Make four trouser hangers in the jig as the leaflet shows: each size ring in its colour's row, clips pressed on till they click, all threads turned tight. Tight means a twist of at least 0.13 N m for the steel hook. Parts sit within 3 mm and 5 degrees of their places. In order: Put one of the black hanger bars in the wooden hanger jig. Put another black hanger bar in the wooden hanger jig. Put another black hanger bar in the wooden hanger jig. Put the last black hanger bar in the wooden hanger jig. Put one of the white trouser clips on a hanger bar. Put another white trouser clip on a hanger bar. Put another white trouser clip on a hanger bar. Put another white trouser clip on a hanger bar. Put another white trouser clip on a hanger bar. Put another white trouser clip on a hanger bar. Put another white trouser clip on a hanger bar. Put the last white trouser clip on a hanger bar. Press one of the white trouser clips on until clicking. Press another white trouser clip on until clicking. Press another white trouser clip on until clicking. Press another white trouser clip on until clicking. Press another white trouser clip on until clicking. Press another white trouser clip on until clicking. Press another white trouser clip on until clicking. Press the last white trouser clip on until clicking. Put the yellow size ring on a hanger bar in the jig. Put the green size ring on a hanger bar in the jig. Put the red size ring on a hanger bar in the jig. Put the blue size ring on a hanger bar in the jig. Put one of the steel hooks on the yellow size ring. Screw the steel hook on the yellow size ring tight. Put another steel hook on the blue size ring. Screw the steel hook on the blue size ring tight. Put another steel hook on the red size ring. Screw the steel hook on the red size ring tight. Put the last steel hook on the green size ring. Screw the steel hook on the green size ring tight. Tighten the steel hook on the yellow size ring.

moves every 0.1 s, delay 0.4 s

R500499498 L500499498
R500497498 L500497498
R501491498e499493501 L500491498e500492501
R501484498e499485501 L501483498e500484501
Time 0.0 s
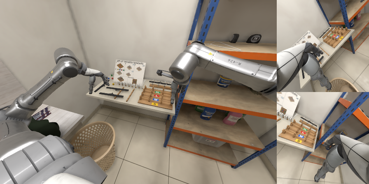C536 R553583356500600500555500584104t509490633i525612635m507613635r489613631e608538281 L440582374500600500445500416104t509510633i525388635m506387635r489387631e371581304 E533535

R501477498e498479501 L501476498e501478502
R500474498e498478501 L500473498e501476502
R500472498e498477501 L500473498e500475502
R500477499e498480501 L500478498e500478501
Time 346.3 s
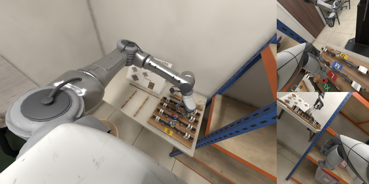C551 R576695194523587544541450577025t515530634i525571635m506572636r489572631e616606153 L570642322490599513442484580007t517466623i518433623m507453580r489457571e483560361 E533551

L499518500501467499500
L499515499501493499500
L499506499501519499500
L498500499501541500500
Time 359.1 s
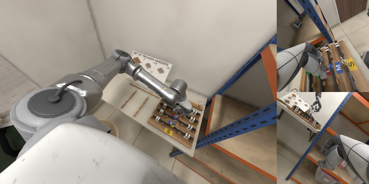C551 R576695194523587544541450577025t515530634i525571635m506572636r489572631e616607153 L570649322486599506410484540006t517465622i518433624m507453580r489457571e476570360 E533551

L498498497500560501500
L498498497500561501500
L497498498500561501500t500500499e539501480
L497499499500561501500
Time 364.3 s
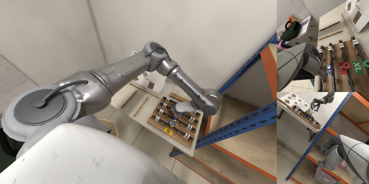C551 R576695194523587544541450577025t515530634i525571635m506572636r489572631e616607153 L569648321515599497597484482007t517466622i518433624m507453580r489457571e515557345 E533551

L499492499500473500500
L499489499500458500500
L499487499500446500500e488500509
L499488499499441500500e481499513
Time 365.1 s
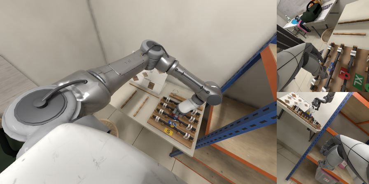C551 R576695194523587544541451577025t515530634i525571635m506572636r489572631e616606153 L570643321513599508588485545007t517466622i518433624m507453580r489457571e512556347 E533551

L499499500499440499500e464494517
L499500501499444498500
L499499501500448498500e476484510
L499499501500451499500
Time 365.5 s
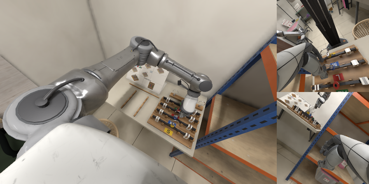C551 R576695194523587544541450577025t515530634i525571635m506572636r489572631e616607153 L570642322502599516520484597007t517466622i518433624m507453580r489457571e501555354 E533551

L498499499499453499500e472512508
L498500498499453498500e461554506
L497502500500448498500e462572499
L497505503501444499500
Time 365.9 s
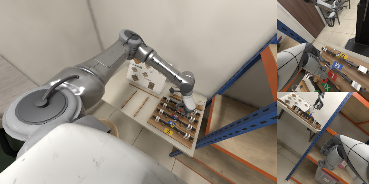C551 R576696194523587544541450577025t515530634i525571635m506572636r489572631e616607153 L570642322490599513443484581007t517466622i518433624m507453580r489457571e488551360 E533551

L498513501501452499500
L500519499501467498500
L500514498501493499500
L499505499501519499500
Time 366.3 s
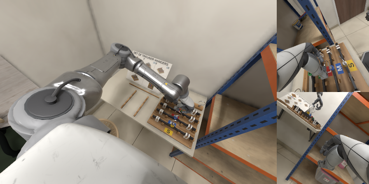C551 R576695194523587544541451577025t515530634i525571635m506572636r489572631e616606153 L570642322484599502404484521007t517466622i518433624m507453580r489457571e475566361 E533551

L498500499501541500500
L498500498500553500500
L499499499500555499500
L500498499500552499500
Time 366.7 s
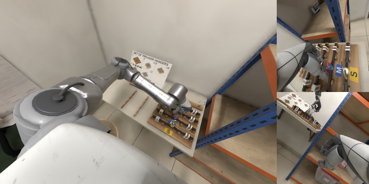C551 R576695194523587544541451577025t515530634i525571635m506572636r489572631e616607153 L570648322485599498402485490007t517466622i518433624m507453580r489457571e472582358 E533551

L500498499500551500500
L499498498499552501500
L498498497499555501500t500500501
L497498497499558500500
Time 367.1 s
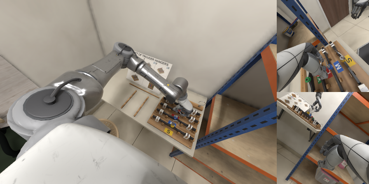C551 R576695194523587544541450577025t515530634i525571635m506572636r489572631e616606153 L570648322488599510421485559007t517466622i518433624m507453580r489457571e479565361 E533551

L497498498500560500500
L497499498500561501500t500499500i499500500e539503480
L498499498501561501500
L497498498501561501500i500500499e535497480
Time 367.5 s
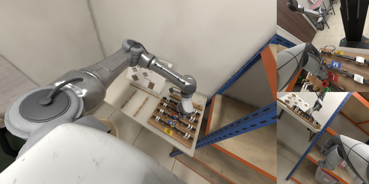C551 R576695194523587544541451577025t515530634i525571635m506572636r489572631e616606153 L570648322498599515485485598007t517466622i518433624m507453580r489457571e491560358 E533551

L497499499501561501500i500501499
L497499500501561501500e524491485
L497499500501557501500t500500499
L497498500501546501500t500501499i500503499
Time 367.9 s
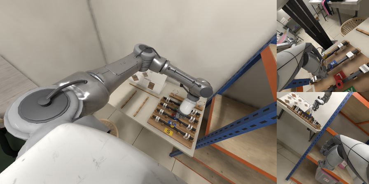C551 R576696194523587544541451577025t515530634i525571635m506572636r489572631e616607153 L570648322511599511565484574007t517465623i518432624m507453580r489457571e504562351 E533551

L498498500501531500500
L498499500501516500500t500501500i501504498
Li501505498
Lt500498500
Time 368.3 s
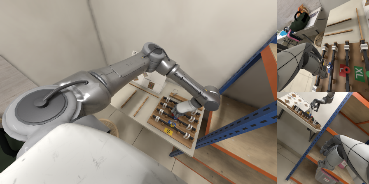C551 R576695194523587544541451577025t515530634i525571635m506572636r489572631e616606153 L569648321515599499599485501007t517465622i518431624m507453580r489457571e513559346 E533551

Lt501493498i502510496m500500498r500500498
L498499500500496500500t501488497i503514494m500500496r500500497
L498499499500484500500t501489497r500500497
L498498499500473500500t500494499i501508497m500500497r500500497e498503501
